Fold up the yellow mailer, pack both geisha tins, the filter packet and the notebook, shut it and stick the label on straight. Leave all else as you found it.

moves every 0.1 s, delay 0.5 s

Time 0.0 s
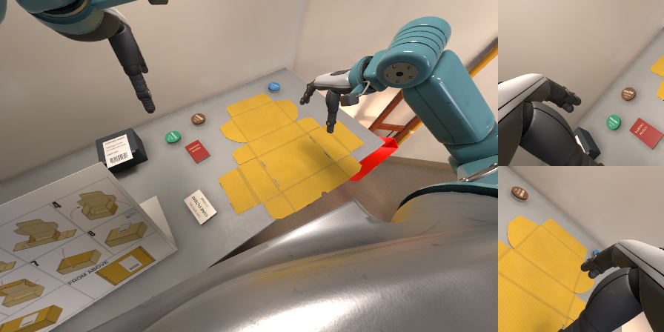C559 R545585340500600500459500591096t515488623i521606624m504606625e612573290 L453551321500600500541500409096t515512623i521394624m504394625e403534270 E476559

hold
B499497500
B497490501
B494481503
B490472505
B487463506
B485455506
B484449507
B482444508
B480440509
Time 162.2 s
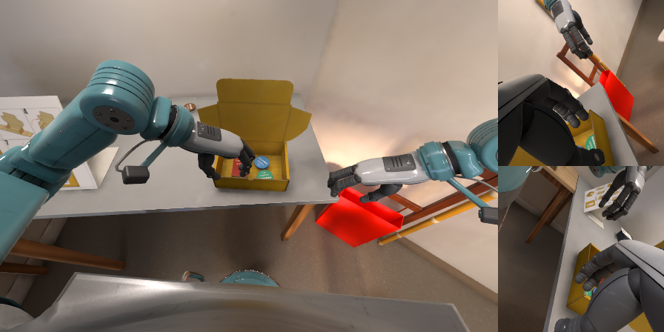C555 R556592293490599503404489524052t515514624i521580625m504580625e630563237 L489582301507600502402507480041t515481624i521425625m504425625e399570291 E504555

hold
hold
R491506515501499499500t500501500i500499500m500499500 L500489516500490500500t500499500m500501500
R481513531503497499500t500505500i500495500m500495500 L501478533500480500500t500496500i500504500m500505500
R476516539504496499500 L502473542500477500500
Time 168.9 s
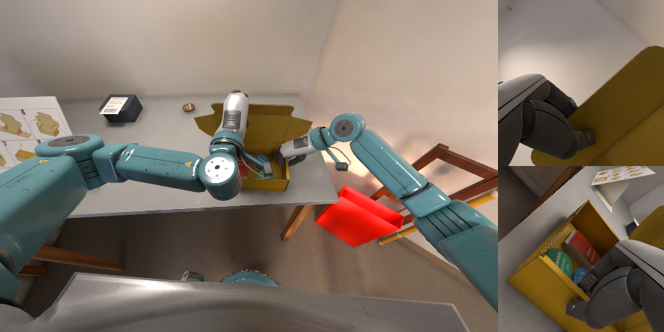C555 R531623336495599514401493510004t513537624i517555625m505557625e595587272 L495575345507549587497587452000t515458623i520447625m505446625e418572299 E504555

Ri500482492 L501517517509500500500t503478489i499522489m500512494
L501518517505500500500
R500500500 L500517515503500501500
Rt505527488i497484493 L500513509
hold
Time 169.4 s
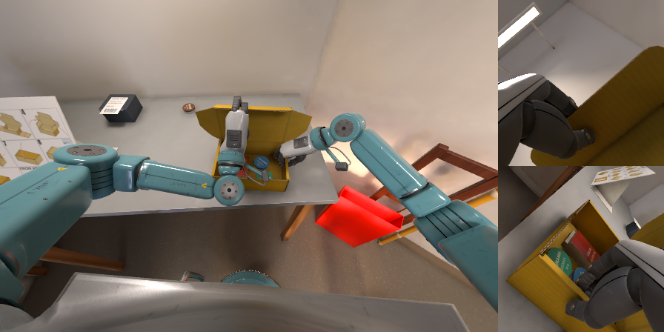C555 R531623337495599514401493510004t514537624i520555625m504557625e595587272 L495578350508515599500599485000t515457623i520446626m505445625e421576298 E504555

hold
Ri499482492
L500504501498499500500t502481492i499516493m501508497
Ri501481491 L499501499495499500500t501493498i500505498m500503499
L500498496492500501500t500501500i499499500m500499500
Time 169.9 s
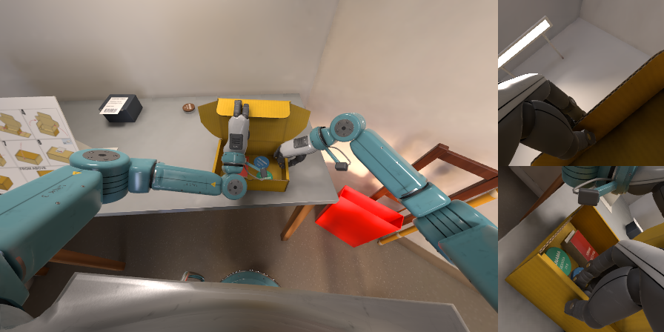C555 R531623337495599514401493510004t515537624i521556625m504557625e595587272 L496583356508505600500600495000t515459623i521447625m503446625e425578298 E504555

L500495495491500502500i498498500m500498500
Ri494486494m500491496 L499493494491499501500t499501500i499498500m500498500
L499493494491499501500t500502500i499498500m500498500
Rt500521491i493488495m500494497 L499493494491500501500t500506500i499495499m500495499e494492503
Rt501507498i500496499m501497499 L498493495492500501500t500512500i500488499m500490499
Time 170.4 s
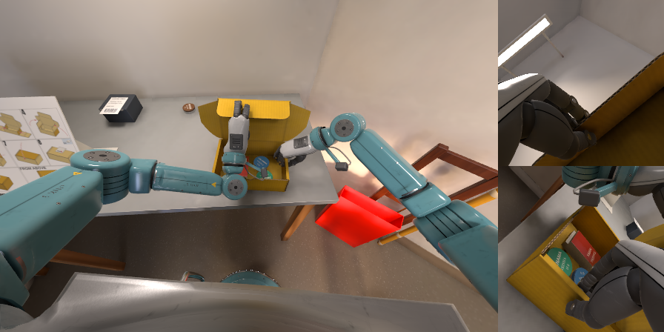C555 R531623336495599514401493510004t515537624i523555625m504557625e595587272 L496583355508509599500600491000t516460624i523447625m503446625e423578297 E504555

Rt502499500i505499499m501500499 L496491494491500501500t500517500i500483498m500483499
Rt502498500i504500499m501501499 L488487490488500501500t500514501i500484500m501484500
Rt501498500i502501499m500501499 L479482487486499501500i500493501m501492501
Rt500498500i502501500m500502500 L474481486485500501500i500500501m501499501
R500498499t499495500i500506500m500505500 L470483487485501500500m500502500e468481494
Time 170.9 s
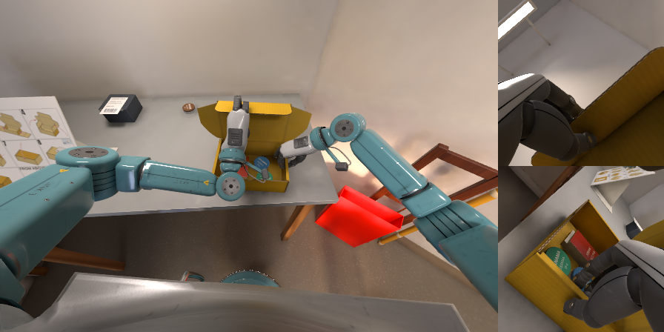C555 R531623336495599514401493510004t517537624i524556625m503557625e595587272 L495579352508525597498597475008t515464624i521440625m503440625e419575298 E504555

R501487498t498489500i497513500m500511500 L460492491487503497500m500502500e454480483
R502474497t498498500i494505500m500503500 L450501496489505492500t500502500i500499500m500499500e440480467
R504468495500504503500t498495500i494506501m500505501 L445507498491506488500i500498500e435478453
R508469494499509506500t499493500i497507501m500508501 L445510500493506485500e440476446
R516475494497516511500t499491500i497510500m500510500 L449515505495506480500
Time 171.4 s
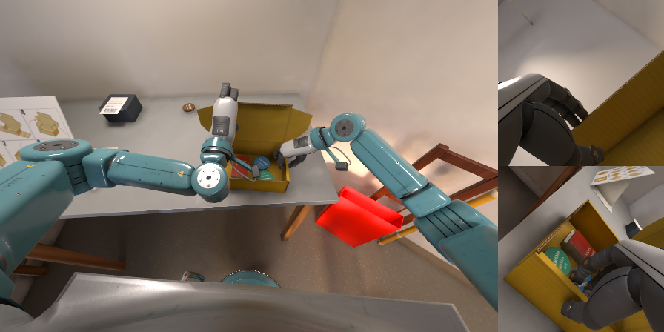C555 R531623336495599514401493510011t518533624i530558625m504560625e596587271 L484572344508550586497587450038t515480625i521426625m504426625e406568296 E504555

R521482494495523516500 L454520510495505474500
R524485494494527519500 L467519511492502472500
R524486494495527519500i499501500 L481515511489499471500
R524486494495527518500 L491512511486496471500
R523486494495527518500 L496511510484495471500
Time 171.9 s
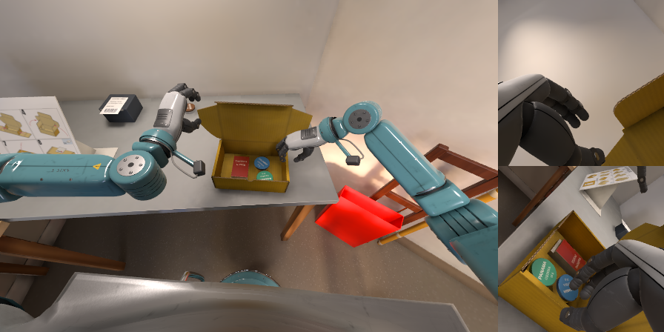C555 R533609334490598514403487519031t516524624i523570626m504570626e602584268 L460575343526558577507578438041t515481625i521425625m504425625e376557273 E504555

R522486495495527519500 L499509509484494472500
R521487495495527519500 L500509509484494472500e503500507
R519489497495526519500e497512466 L500510509483494473500
R516489499495526520500 L500509509484494475500
R513490501494525520500 L500505506490496484500
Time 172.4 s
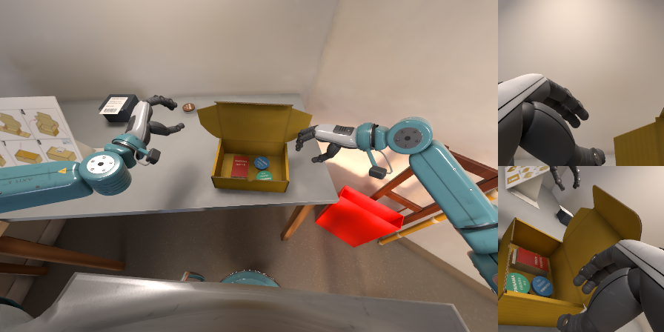C555 R545600331465592516432463563041t515519624i521575625m504575625e613587248 L448583349555550567543552426041t515481625i521425625m504425625e371555265 E504555

R511492504494525520500
R508494507494524520500 L500500500
R505495509495523521500
R502496512495522521500
R499497514495522521500
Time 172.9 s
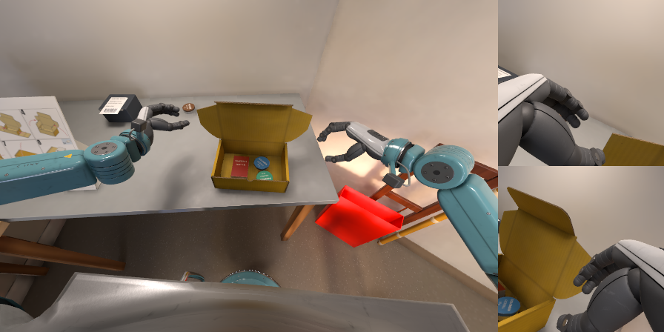C555 R554593330445578531486455588042t515519624i521575625m504575625e611593231 L449587353570538560565502424041t515481625i521425625m504425625e373556267 E504555

R497497517495521522500
R495498518495521522500e450514512
R494499518495521522500e463508513
R495499516496520521500e472504513
R497499510498513513500e483502509
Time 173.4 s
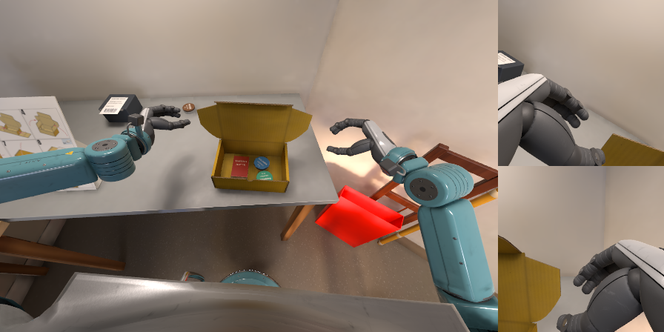C555 R557589335436558550539469587042t515519624i521575625m504575625e587608229 L449587353571538560565500424041t515481625i521425625m504425625e373556267 E504555

hold
hold
hold
R494504511t500502500i500498500m500498500e507498508 L506503508t500498500i500502500m500502500e506511505
R488507521t500504500m500499500e512495516 L513506515t500495500m500501500e512520511
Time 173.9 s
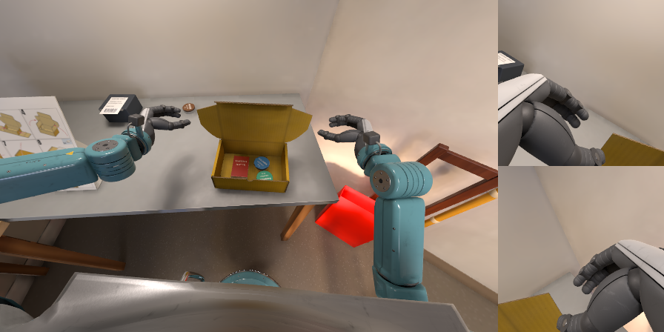C555 R555588344439538569574499567042t515519624i521575625m504575625e569613235 L449587353571538560565500424041t515481625i521425625m504425625e373556267 E504555

R486510526t500502500m500498500e514494520 L516509519t500498500m500502500e516522514
R486509523t500505500i500495500m500495500e512494519 L516507518t500496500i500502500e516520514
R486506514e506496513 L515506514i500502500m500502500e516520511
R487502506t500501500i500498500m500499500e501498507 L514505510500499500500t500499500i500501500m500501500e514519508
R487500501t500506499i500496499m500499500e499499504 L513503504t500493498i500504499m500503499e512515505
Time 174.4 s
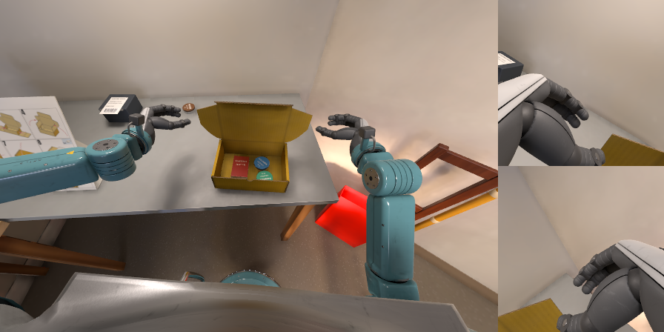C555 R553588348439537570576500565040t515519624i521574625m504574625e571612239 L451588355571538560565500424040t515481625i521426625m504426625e375560270 E504555

R488500500t500501500i500498500m500498500e498499503 L512501500t500498500i500502500m500502500e509511504
R492500499t500504500i500496500m500495500e498500502 L511500499t500497500m500501500
Rt500503500i500497500e499500501 L510500498t500494499i500504500m500502500
Ri500496500m500495500 L507500498t500501500i500501500m500502500
R500500500t500504500i500496500m500495500 Li500501500
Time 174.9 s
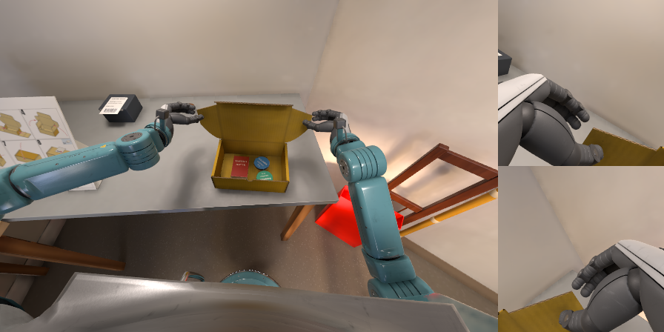C555 R546592356440537570576499565031t515524624i521570625m504570625e574610245 L459591363570538560565500424033t515476625i521428625m504428625e383570275 E504555

Ri500496500m500495500 L500500500
Rt499503500i500496500m500495500 Lt500499500i500502500m500502500
Rt499503500i500496500m500495500 Lt500496500i500504500m500504500
Rt500504500i500496500m500495500 Li500504500m500504500
Ri500496500m500494500 Lt500497500i500504500m500504500
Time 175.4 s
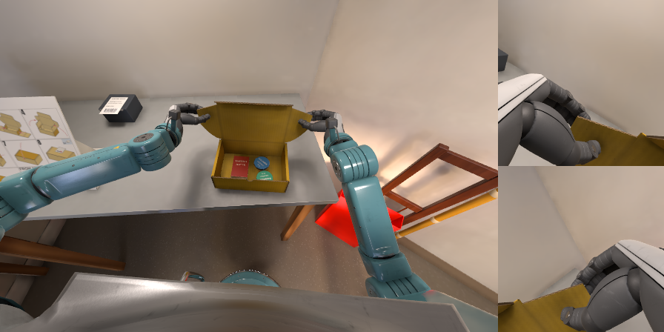C555 R543591356439537570576500565021t516529624i521564625m504565625e573610245 L464592362570538561565500424025t515471624i521432625m504431625e385572276 E504555

Rt500504500i500495500m500500499 Lt500497500i500504500m500504500
Rt500499500i500495500 Lt500497500i500504500m500504500
Rt500503499i500499499m500497499 Lt500497500i500504500m500505500
Rt501509497i500496498m500494499 Lt500497500i500505500m500505500
Rt502516495i500493497m501493498 Lt500497500i500505500m500505500
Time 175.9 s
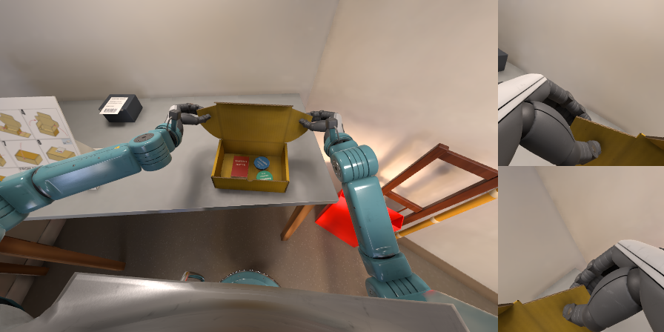C555 R543592356439537570576500565010t515533624i521559625m504558626e573610245 L464592362570538561565500424020t515470624i521435625m504435625e386572276 E504555

Rt502516494i499492497m501494497 Lt500501500i501500500m500505500
Rt502514495m501494497 Li500499500m500505500
Lt500496499i500503499m500501499
Ri500495498m500494497 Lt501490497i499507498m500502498
Lt501484495i499511496m500503497
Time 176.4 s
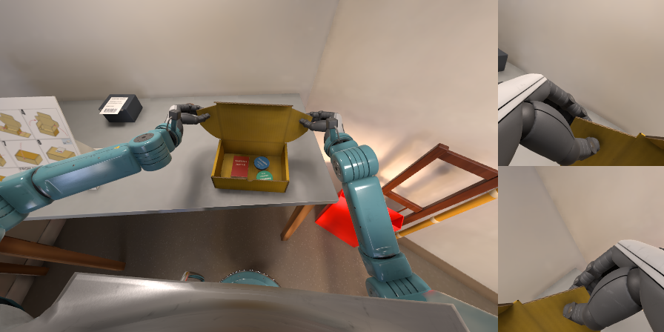C555 R543592356439537570576500566006t515535624i521555625m504556626e573610245 L464592362570538561565500424011t515467624i521441625m504441625e386572276 E504555

Lm500505498
Lm500505498
Li500505499
hold
Lt501490497i500503499
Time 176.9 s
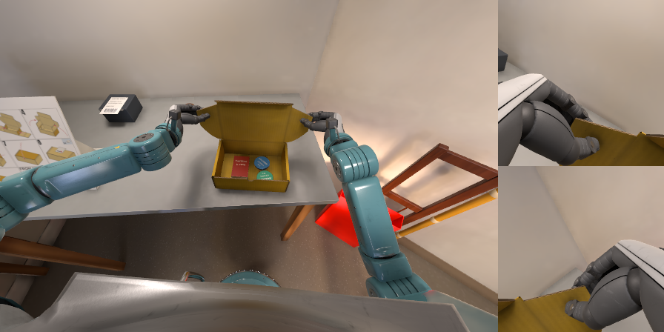C555 R543592356439537570575500566002t515537623i521553624m505555625e573610245 L464592362570538560565500424006t515465624i521445625m504444625e386572276 E504555

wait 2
R499500494500503500500e501501496 L500501494500497500500t501489497i499504499
R497500488500505500500e502501493 L501501487500495500500t502488496i499505498
R495500485500506500500e501502492 L503501484500494500500t502487496i499506498m500505498
R492500486500506500500m500492497e499502494 L505501485500494500500i500506498m500506497
R490501487500506501500e497501496 L508501486500495500500
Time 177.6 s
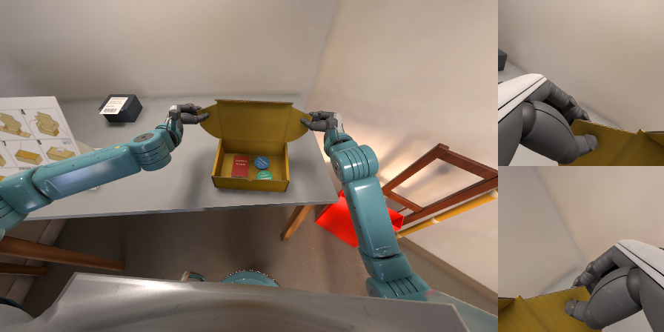C555 R543592356439537570575500566002t515537623i521553624m504555625e573610245 L464592362570538560565500424003t515464623i521447624m504445625e385572276 E504555

R488501488500506501500e496501498 L511501486500495500500
R485500490499505500500t503509497m501491495e495500501 L514500487500494499500t501491497i499507497m501508496
R483500492499505500500e494500505 L516500489500494499500
R482500494500505501500t503507498i499494498e493500507 L517501491500495500500
R482501496500505501500e492500509 L518501492500495500500i500508497m500505498
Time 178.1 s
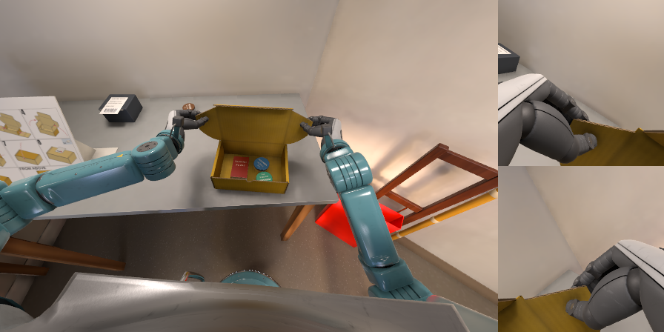C555 R541592350446537575581499558000t514539622i521553624m504556626e574611241 L464592356564538566572500430001t515461623i521447624m504444625e387576276 E504555

R482501499500505500500e489499510 L519501494500495500500m500503499
R483501499500505500500m499495498e487499509 L518502496500495500500e525518504
R486504495500503500500e490501502 L514504493e519518497
R490507491 L509507489499500499500e510515492
R492509488499499501500 L507509487e504510491
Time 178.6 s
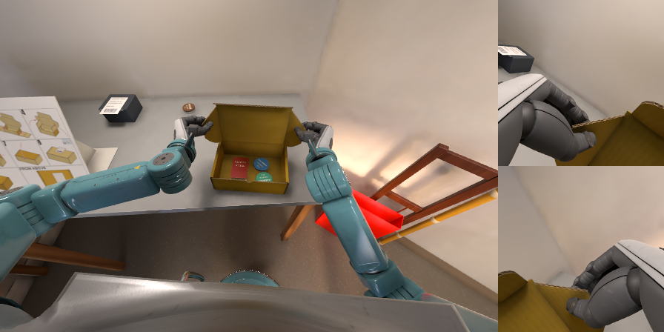C555 R535592345454537581587500549000t516540622i521554624m505554624e571611243 L470592350557537573579501439000t516460623i520446624m504447623e396583279 E504555

R493511487 L506511486
R494515486 L505515484499502500500e500511486
R495519485 L505519483e501514481
R495522485t500509497i500491497 L504522484t499491497e500512482
R495523487 L504524486
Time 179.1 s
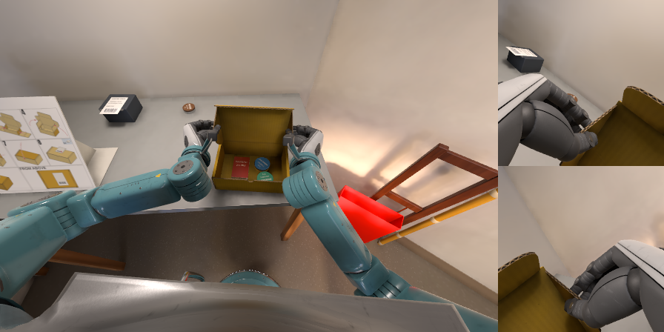C555 R530593342461537584591499542001t516539623i520556625m503554624e568612243 L474593347551537578584500445001t517461623i521444625m504446624e403590277 E504555

R496524489 L503525488
R497523490 L502523489
R497521492 L502521492
R498519495 L502519494i499512495
R498518496e506499495 L502518496e500507486
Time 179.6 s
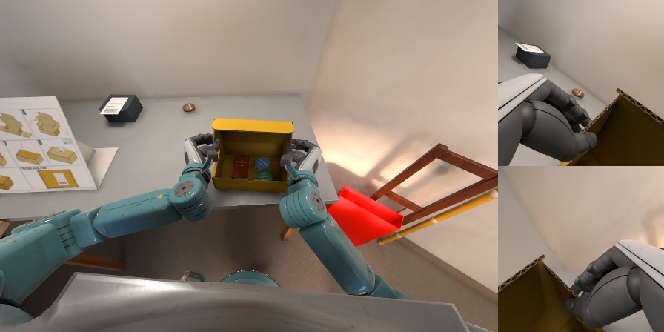C555 R529600334461536585591499542002t516539623i521556625m503555625e570613233 L474601339550537578584501445001t516461623i522444625m504445625e403595269 E504555

R498518497t500508497i499493497m501496498 L501517496t500492497i499509497m500503499e500507486
R498512499t500503499i500498499m500499499 L502512498t500497499i499502499m500501500
R498506500t501500500i500501500m500501500 Lt501500500i499499500m500499500
Rt500499500i500502500m500502500 Lt501501500i500498500m500498500
Rt500498500i500502500m500503500 Lt500501500i500498500m500497500
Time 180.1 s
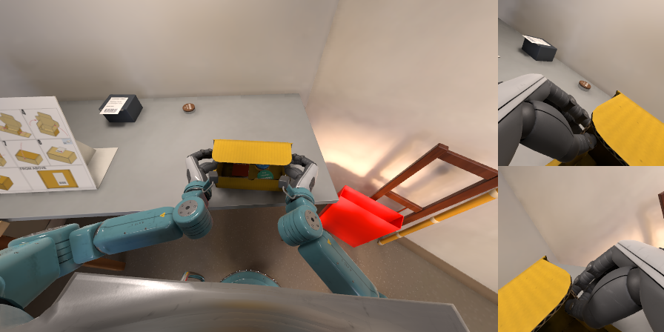C555 R529610329460537584590500543002t516538623i521556625m503553624e572613226 L473610334551537578584501445002t515462623i522444625m504446624e402598263 E504555

Rt500497500i500502500m500503500 Lt500502500i500498500m500497500
Rt500494500i500506500m499508500 Lt500506500i500494500m500492500
Rt500490501i500511500m500512501 L500500500t500511501i499489500m500489501
Rt499491501i500511500 Lt500509501i499489500
Ri500509500m501507501 Lt500506501i499493500m500494501
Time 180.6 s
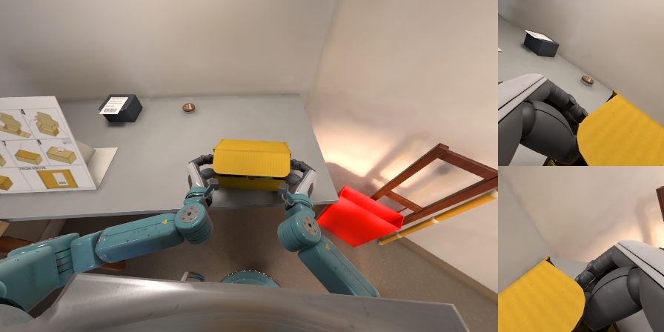C555 R529614328460537584590500543005t516537623i521558625m504555624e573613226 L474614333551538577583500445005t515463624i522442625m504444624e402599261 E504555

Ri500502500 Lt500503500i500499500
Ri500498500 Li500502500
R501499499t500499500 L499499499
R504495492 L495495493
R508490485 L490491486
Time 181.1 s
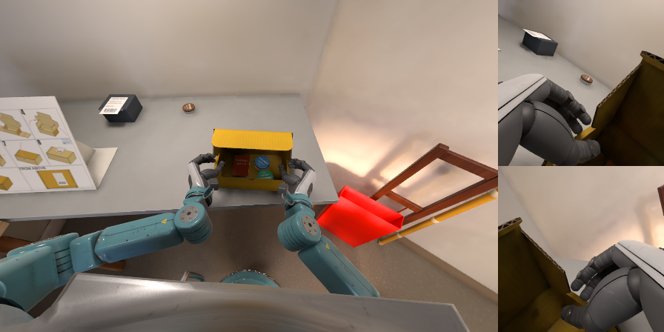C555 R529614328459537583590500544027t516527624i521570625m503567625e573613226 L474614333552538577583500444027t515473624i521430626m504433625e402599261 E504555

R510488481 L488488482
R513489482500499499500 L485489484500501500500
R523492486500494499500e537487488 L476491490500506500500
R533493491500488500500e559476491 L467493496500512500500
R538494494500484500500e571464492 L461494500501516500500
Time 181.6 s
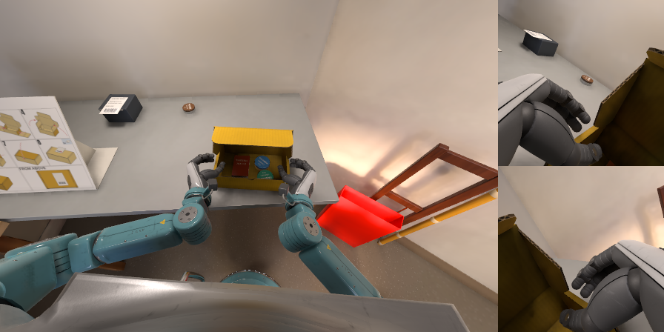C555 R530612326459537583590500544029t515525624i521569625m504569625e575612223 L472613331552538577583500444029t515475624i521431626m504432626e399598259 E504555

R537496496500484500500e568457494 L462496501500516499500e453443479
R523497498500490501500e542469497 L476498501499510500500
R508498499e515488499 L492499500500504500500
hold
hold
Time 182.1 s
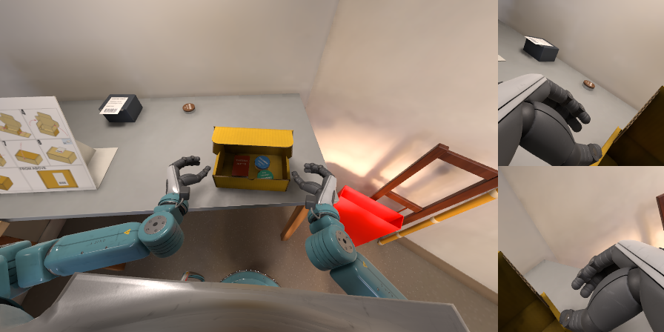C555 R542608319450538578584500554029t515525624i521569625m504569625e598603217 L460608325561538570575500434029t515475624i521431626m504431626e379581253 E504555

R506493513496497486500t500503500i500498500m500498500
R511485525492493472500t500505500i500492500m500495500
R512483530490489466500i500495500
R510485529491487467500t500505500i500495500m500495500e518474551 L500498502500501502500t500503500i500498500m500497500
R506488528494482470500t500504500i500496500m500495500 L499484510500507512500t500508500i500492500m500492500
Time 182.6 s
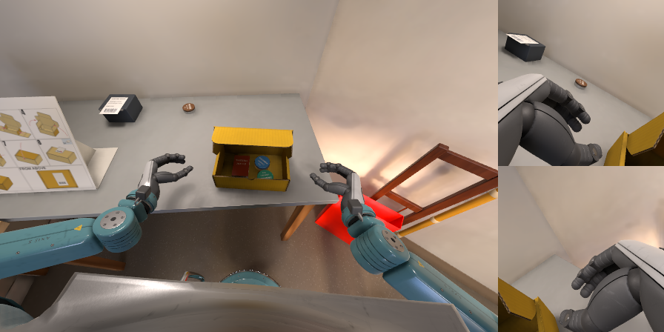C555 R549606317440537571577501564029t515525624i521569625m504569625e609594216 L452607325569537562566500425029t515475624i521431626m504431626e373572249 E504555

R502493528496477473500t500504500 L499470520499514523500t501514500i500487500m500486500
R499497527498472476500i500498500m500499500 L500463524499518528500t501516500i500484500m500484500
R496499526499470479500t500507498i500495498m500498499 L501461523499519529500i500489500
R494500524499468482500t500501500i500499500m500499500 L503461523499519530500
R493501523499467483500t500504498i500497499m500498499 L506462523499518530500
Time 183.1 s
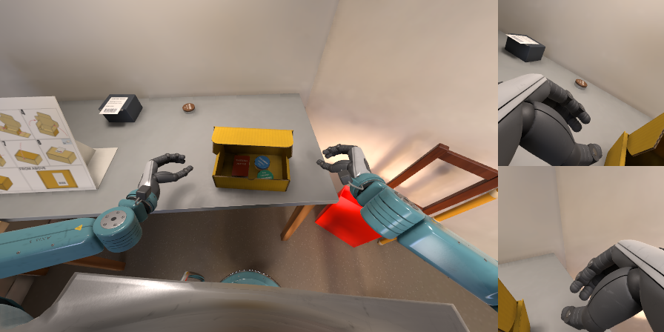C555 R555601330457572555558475577018t515530624i521563625m504563625e618584241 L452606326569540561565502424031t515476624i521430626m504430626e372570250 E504555

R492502523500467485500t501506498i500496499m500498499 L514465521496517529500
R490503523500467486500t500498501i500501501m500500501 L525467517493515529500
R490504522500467487500i500503501m500501501 L539474510490512527500e541495568
R491504522500467487500 L549481504489508524500
R489504521500467487500 L554488499490505520500
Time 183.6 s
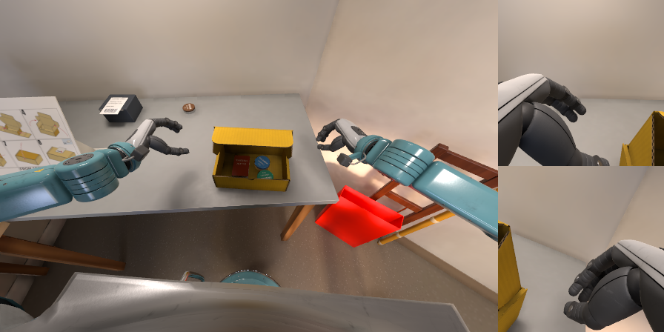C555 R553601343468589532498466594008t515536624i521558625m504560625e622569255 L452587337555574539530527408064t515493624i521414626m504413626e370556261 E504555

R485505520500467487500 L555494495493503515500
R479508520501466487500 L555500493496501511500
R472512519502466488500 L554505492498500508500e561493529
R463517515503470491500 L552508491498500507500e557494521
R456521510504475494500 L546510491498500506500e552497514
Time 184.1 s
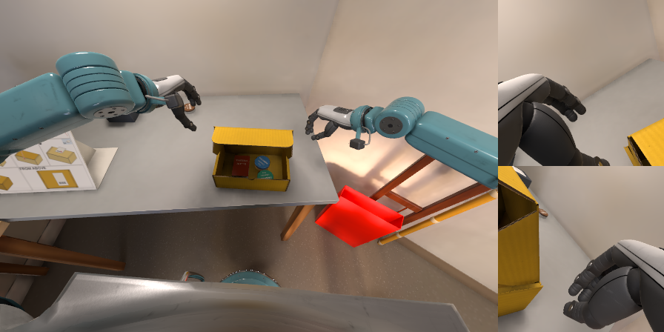C555 R549603354479597515438475574010t515534624i521559625m504560625e615560273 L469574343521596517497518402065t515493624i521413626m504413626e394552294 E504555

R455523507504482497500 L530514492
R458523505503488498500 L512517494501500501500
R462521503502493499500 L501520491
R467518500 L498520487502500499500
R478513496 L499521485503501499500
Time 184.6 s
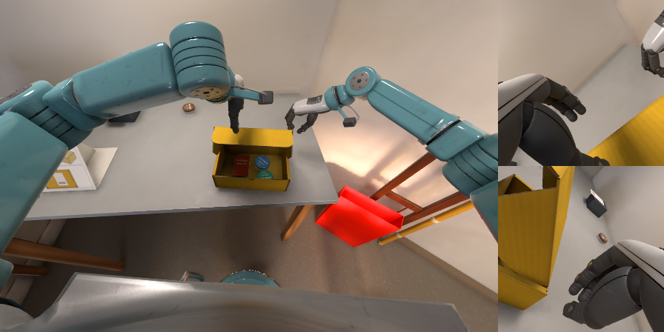C555 R535609363492599509404490526011t515534625i521560625m504560625e588561292 L497576338502600509493509401065t515493624i521413626m504413626e425549308 E504555

R487508493 L499522486503501500500
R494504495 L499523488503500500500t499500500
L499524490503500500500
L499525492504500500500e498511496
L500525494505500499500m500501500
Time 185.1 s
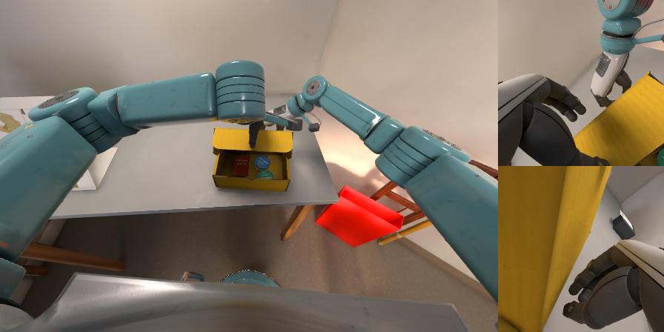C555 R515620365492599511401491509011t515534625i521560625m504560625e571565296 L502586333501599511493511401065t515493624i521413626m504413626e428556308 E504555

L500523499506500499500t500497501
L500521504508500500500
L500516509506500500500
L500512512503500500500t501493500i500503500m500502500
Ri500502501 L500509514502500500500t501491500i500504500
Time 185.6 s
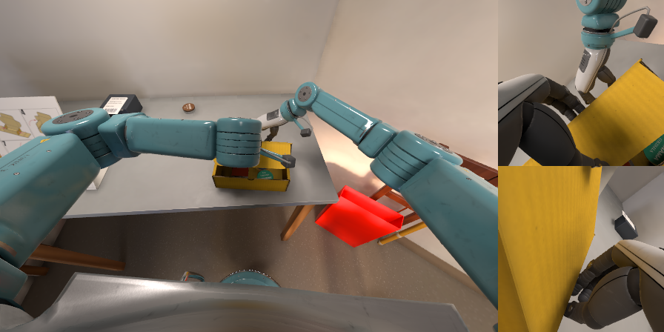C555 R512622363492599511401491510010t515534625i521559625m504560625e571566296 L502598328501598518493518402068t515495624i521413626m504412626e427562305 E504555

L500508512503500500500
L500509508504500500500m500502500
L499511504505499500500
Ri501501500 L499513500504500499500e501505498
L499513498503500499500t500494500i500503500m500502500
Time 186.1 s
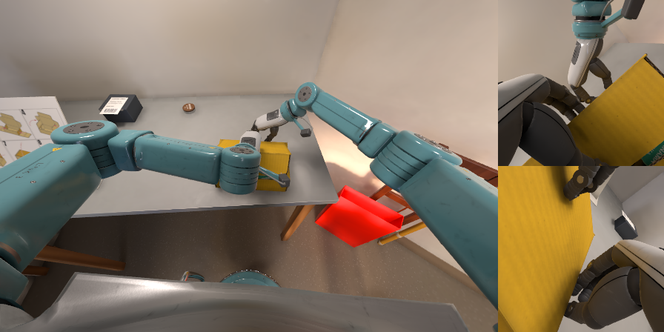C555 R512622363492599511401491510010t515534625i521559625m504560625e571566296 L502606331502596527493527404067t515495625i521413625m504413625e426566304 E504555

L500511497498500500500t500496500i500502500
R500501500 L500510497493500501500t500497500m500502500
R504499502 L501507498487500501500t500498500i500501500m500501500
R508497505i500502501 L501505498482500501500t500498500
R511496506 L501506499479500502500i500499500m501502500
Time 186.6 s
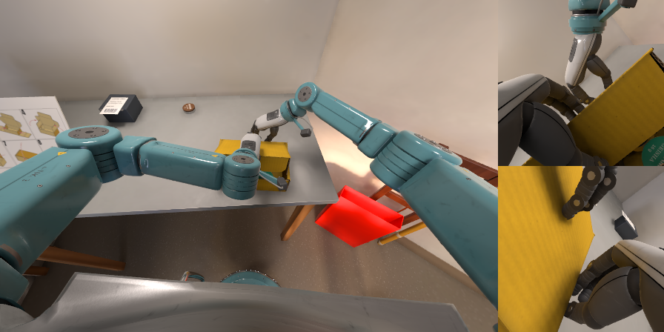C555 R512622363492599511401491510011t515534625i521559625m504560625e571566296 L502610333503594534493534406062t515492625i521415625m504414625e426568303 E504555

R513494506501501500500t500498500i500502500m500502500 L501508500480500502500i500501500
R521489501501503501500t500493500i500506499m500507500e526496496 L501509501483500501500t501492500i500503500m501505500e502496502
R530484495502506503500t500490500i500509499m500510500e545497489 L501509501486500500500t501490500i500504500e501497501
R539480490503509505500 L501506501491500500500
R542478486504510505500 Lt500503500i500497500m500499500
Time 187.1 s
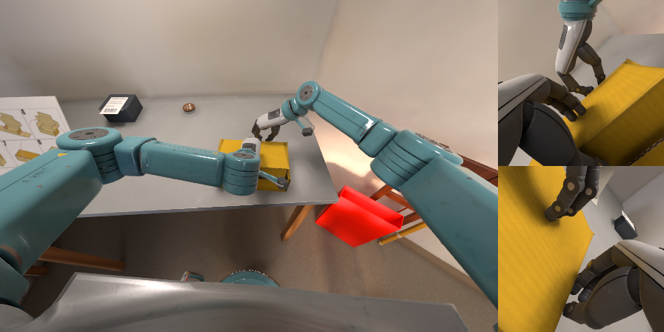C555 R515621364492599511401491510011t515534625i521561626m504560625e571565296 L502613331501599517493517402067t514495624i521415625m503412625e426568303 E504555

R542477484504510505500 Lt500506500m500497500
R542477484504510506500 L500502499i501496500
R542478485503510506500 Lt500503500m500497501
R540479486503509505500 Li501497500
R526486491502506504500
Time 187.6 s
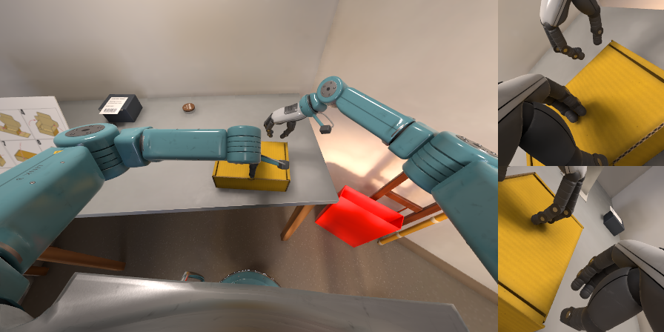C555 R529613362489598516403486519029t515525625i521569625m504569625e594564288 L502616330500600494493494400056t516487624i521416625m504416625e427567304 E504555

hold
hold
hold
Li500500501
Lm500497501
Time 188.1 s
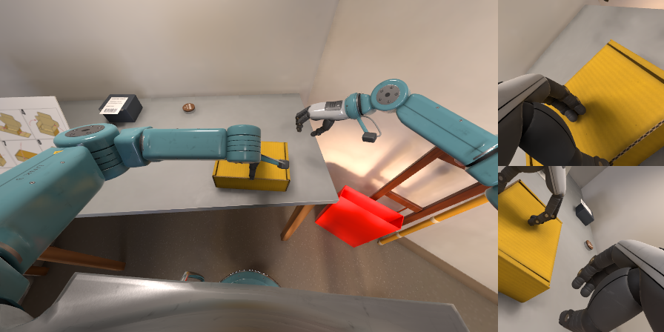C555 R551601355484595526410475535031t515524625i521570625m504570625e614562273 L502616330500600494493494400065t515493625i521413625m504414625e427567304 E504555

E507498
Li499501500m500497500 E529494
E561487
Li499501499 E590481
E604478
E599480
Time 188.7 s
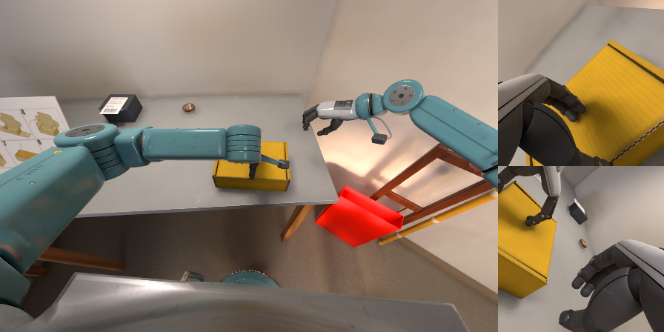C555 R552600354483595526410474536031t515524625i521570625m504570625e614562273 L503616330500600494493494400065t515493625i522412626m504413626e427567304 E504555

Li500501500 E575485
L500502500499500501500
Lm500499501
hold
hold
